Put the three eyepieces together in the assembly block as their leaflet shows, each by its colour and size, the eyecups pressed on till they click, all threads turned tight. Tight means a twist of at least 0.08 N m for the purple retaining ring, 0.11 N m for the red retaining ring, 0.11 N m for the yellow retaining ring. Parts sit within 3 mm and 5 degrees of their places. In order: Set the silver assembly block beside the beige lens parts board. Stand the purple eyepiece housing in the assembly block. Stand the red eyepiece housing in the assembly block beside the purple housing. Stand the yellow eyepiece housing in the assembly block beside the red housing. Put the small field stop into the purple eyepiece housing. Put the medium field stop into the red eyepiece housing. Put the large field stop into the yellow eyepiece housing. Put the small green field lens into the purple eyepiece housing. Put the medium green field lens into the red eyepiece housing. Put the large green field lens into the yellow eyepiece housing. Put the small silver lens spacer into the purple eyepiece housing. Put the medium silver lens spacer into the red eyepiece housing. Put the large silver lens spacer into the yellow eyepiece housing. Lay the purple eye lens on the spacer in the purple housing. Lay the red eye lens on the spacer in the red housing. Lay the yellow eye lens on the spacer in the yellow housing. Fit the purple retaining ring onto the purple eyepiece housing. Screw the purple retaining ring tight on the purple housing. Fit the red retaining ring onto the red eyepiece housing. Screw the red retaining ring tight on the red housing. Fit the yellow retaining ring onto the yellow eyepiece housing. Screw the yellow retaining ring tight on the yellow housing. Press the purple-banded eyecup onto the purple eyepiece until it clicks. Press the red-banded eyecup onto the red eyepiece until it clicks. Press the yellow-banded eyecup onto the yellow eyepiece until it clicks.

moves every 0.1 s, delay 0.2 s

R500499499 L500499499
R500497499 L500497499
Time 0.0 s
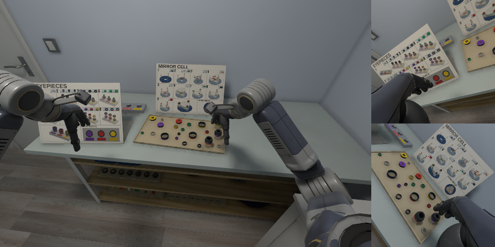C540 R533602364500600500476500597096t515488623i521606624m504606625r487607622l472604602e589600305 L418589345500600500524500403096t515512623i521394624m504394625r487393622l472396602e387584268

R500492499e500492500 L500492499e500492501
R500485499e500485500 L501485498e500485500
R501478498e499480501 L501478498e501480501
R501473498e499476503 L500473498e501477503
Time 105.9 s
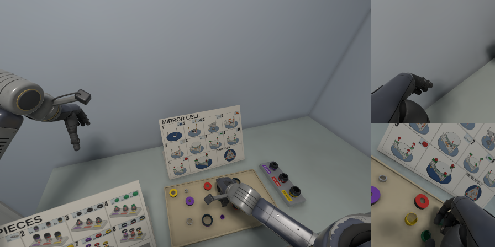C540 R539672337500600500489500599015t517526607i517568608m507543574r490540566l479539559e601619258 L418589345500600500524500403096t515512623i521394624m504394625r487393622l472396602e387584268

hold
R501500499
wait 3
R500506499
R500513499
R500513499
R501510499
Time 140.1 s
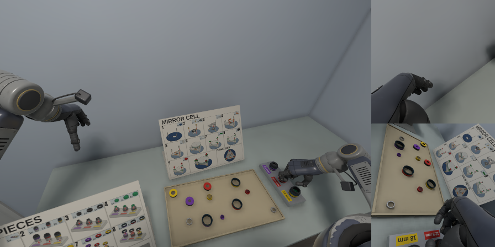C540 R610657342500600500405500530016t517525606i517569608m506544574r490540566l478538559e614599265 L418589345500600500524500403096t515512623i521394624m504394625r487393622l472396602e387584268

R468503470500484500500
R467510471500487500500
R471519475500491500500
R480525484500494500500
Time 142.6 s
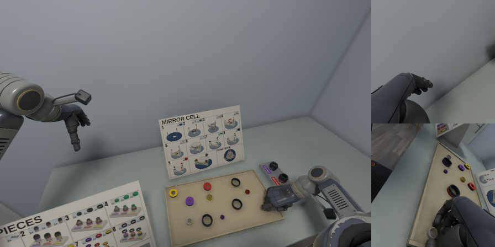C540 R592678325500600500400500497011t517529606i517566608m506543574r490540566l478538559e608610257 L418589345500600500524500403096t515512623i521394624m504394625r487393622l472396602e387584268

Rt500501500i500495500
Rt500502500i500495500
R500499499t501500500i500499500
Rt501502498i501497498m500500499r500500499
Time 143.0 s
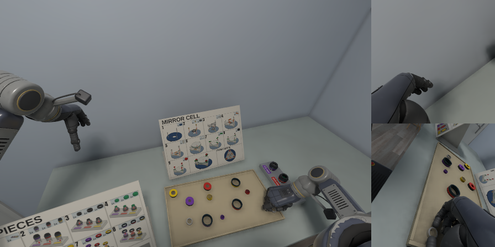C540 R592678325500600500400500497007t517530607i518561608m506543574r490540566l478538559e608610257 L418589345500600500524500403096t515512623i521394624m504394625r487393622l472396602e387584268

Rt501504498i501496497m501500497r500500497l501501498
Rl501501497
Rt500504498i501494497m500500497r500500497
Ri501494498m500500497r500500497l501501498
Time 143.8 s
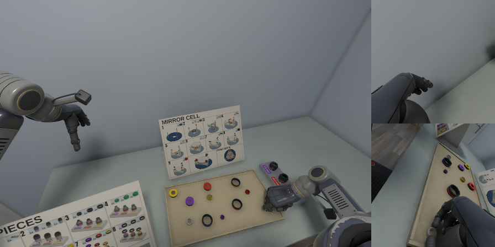C540 R592678325500600500400500497006t518531607i518561609m507544569r490540561l479540555e608610257 L418589345500600500524500403096t515512623i521394624m504394625r487393622l472396602e387584268

R500488499
R500481499
R501475501500501500500i501494497m500501498r500501498l500501499e507490499
R505471507500503500500e509487504
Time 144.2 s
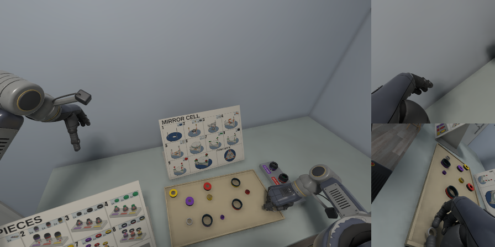C540 R592675325500600500400500497006t518531607i518561609m506544566r490541558l479540553e609609256 L418589345500600500524500403096t515512623i521394624m504394625r487393622l472396602e387584268

R510470514500506500500e508487509
R517477524500510500500e507488517
R522486533500513500500e505488525
R525493537500514500500e501489530
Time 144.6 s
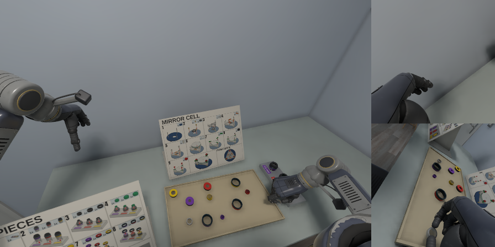C540 R595662330500600500400500504007t518531607i518561609m506545564r490542557l478541552e613604260 L418589345500600500524500403096t515512623i521394624m504394625r487393622l472396602e387584268

R526498537500514500500e498490532
R524500534501514500500e497491531
R522501530501513500500e496491529
R518503525501510499500
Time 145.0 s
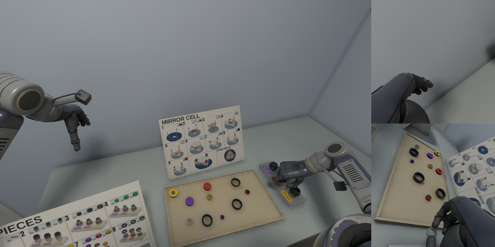C540 R606660347499600499403500525007t518531607i518561609m506545564r490542557l478541552e613599273 L418589345500600500524500403096t515512623i521394624m504394625r487393622l472396602e387584268

R514505519500508499500
R508508512500505499500
R504509505501503499500
R501506501
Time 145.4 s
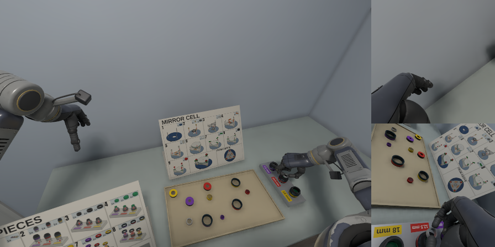C540 R614662357499600499408500539007t517531607i518561609m506545564r490542557l478541552e610596283 L418589345500600500524500403096t515512623i521394624m504394625r487393622l472396602e387584267

R500501499
hold
hold
R499501499
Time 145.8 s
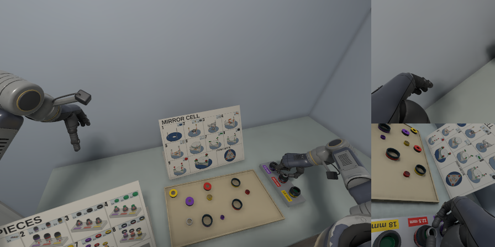C540 R614664358500600500409500541007t517531607i518561609m506545564r490542557l478541552e609597283 L418589345500600500524500403096t515512623i521394624m504394625r487393622l472396602e387584268

R499502499
R499503499
R499503499
R499502499
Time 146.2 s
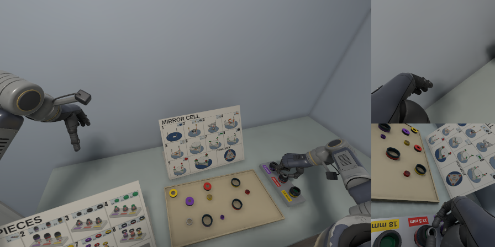C540 R614665358500600500409500541007t517531607i518561609m506545564r490542557l478541552e609597284 L418589345500600500524500403096t515512623i521394624m504394625r487393622l472396602e387584267

R499501499
hold
R499500498
hold
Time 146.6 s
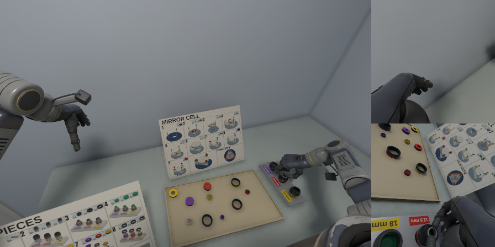C540 R614666359500600500409500541007t518531607i518561609m506545564r490542557l478541552e608598284 L418589345500600500524500403096t515512623i521394624m504394625r487393622l472396602e387584268

R500500499
hold
hold
Rt500503498i500496498r500501500l500501499
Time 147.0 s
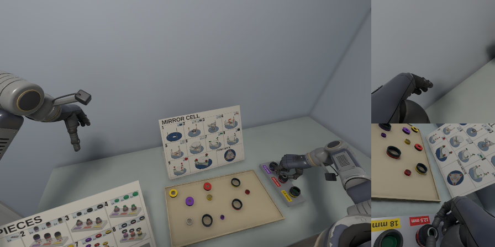C540 R614667358500600500409500541007t518531607i518561608m506545564r490542557l478541552e608598284 L418589345500600500524500403096t515512623i521394624m504394625r487393622l472396602e387584268

Rt500501499i500499499l500501500
Rt500499500i500501500r500499500l500500501
Rt500497500i500502500r500499500l500499501
Rt500496500i500504500l500499500
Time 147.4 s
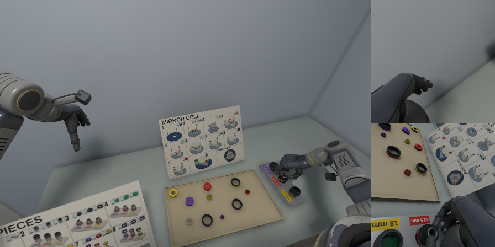C540 R614667359500600500409500541007t518531607i518561608m506545564r490542557l478541552e608598284 L418589345500600500524500403096t515512623i521394624m504394625r487393622l472396602e387584268

Rt500495501i500505500
Rt499496500i499507500m500499504r500499502l501499502
Ri499506500m500500506r500499506l501499504
Rt499498499i499502500m500500506
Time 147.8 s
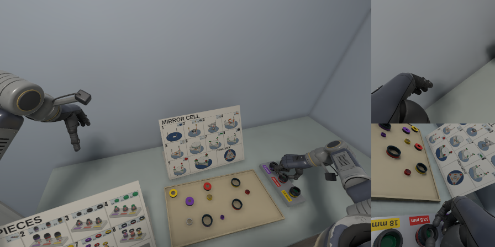C540 R614667358500600500409500541013t518527607i518565608m506545564r490541557l478540552e608598284 L418589345500600500524500403096t515512623i521394624m504394625r487393622l472396602e387584268

Rt500500499m500500506
Rt500501500r500500502l500500502
Rt500502500i500499500m500499503r500500502
Rl500500502
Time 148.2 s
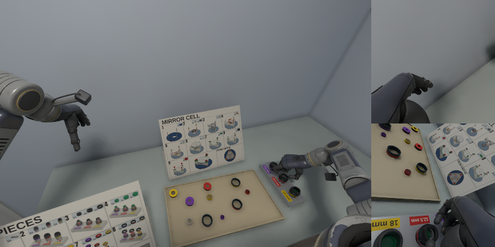C540 R614667358500600500409500541016t517525606i517568608m506544572r490540563l479539556e608598284 L418589345500600500524500403096t515512623i521394624m504394625r487393622l472396602e387584267

R499497498t500498500i500503500m500500501r500500502
R497488498l500500502
R494479496r500500502
R481477491
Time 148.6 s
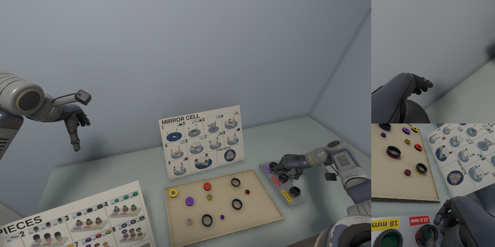C540 R614665358500600500409500540017t517524606i517570608m506543574r491540565l478539559e609598283 L418589345500600500524500403096t515512623i521394624m504394625r487393622l472396602e387584267

R467480486e509505471
R457488482l501500500e506509470
R453495480
R452498480
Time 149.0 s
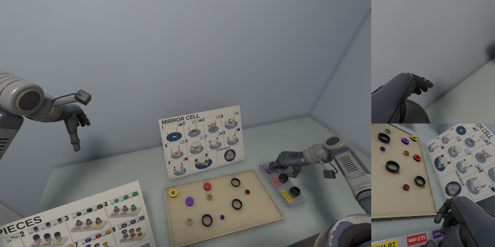C540 R602657353501600500409501541019t517524607i517571608m506544574r490540566l478539560e613600271 L418589345500600500524500403096t515512623i521394624m504394625r487393622l472396602e387584268

R452498481e496513481
R452499481e495511484
R453499480e494511486
R453499480e493511488
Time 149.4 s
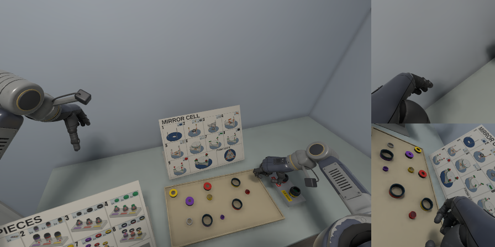C540 R581657345501600500409501541019t517523607i517571608m506544574r491540566l479539559e611606261 L418589345500600500524500403096t515512623i521394624m504394625r487393622l472396602e387584268

R453499480e493511491
R453499480e493510493
R453500481e492510496
R453500481e492510498
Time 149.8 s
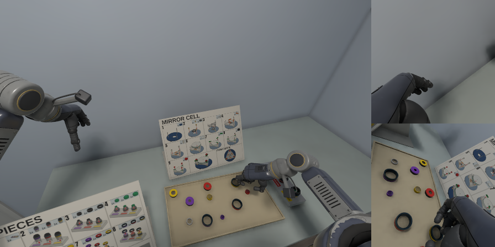C540 R560657336501600500409500541019t517523607i517571608m506544574r491540566l479539559e608611256 L418589345500600500524500403096t515512623i521394624m504394625r487393622l472396602e387584268

R453499480
R453499480
R453499480
R454499481
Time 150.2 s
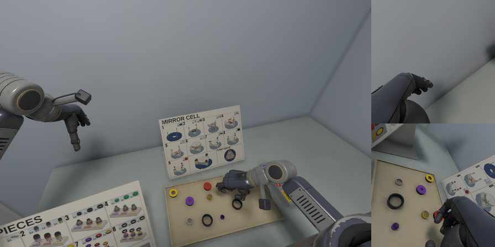C540 R539657328500600500409500541019t517523607i517571608m506544574r491540566l479539559e604615255 L418589345500600500524500403096t515512623i521394624m504394625r487393622l472396602e387584268

R454500480
R453501480
R455504481
R462512483
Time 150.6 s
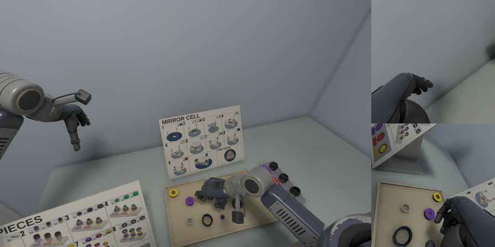C540 R519657320500600500409500541019t517523607i517571608m506544574r491540566l479539559e598621259 L418589345500600500524500403096t515512623i521394624m504394625r487393622l472396602e387584268

R470521487
R482526492
R492526496
R498521498
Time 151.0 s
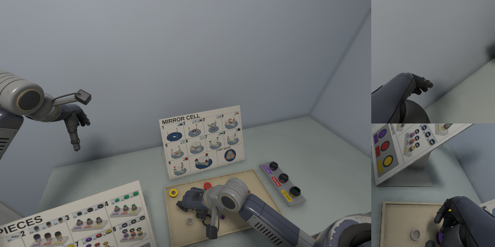C540 R505665314501600500409501540019t517523607i517571608m506544574r491540566l479539559e591626261 L418589345500600500524500403096t515512623i521394624m504394625r487393622l472396602e388584268

R500515499
R501508499
hold
hold
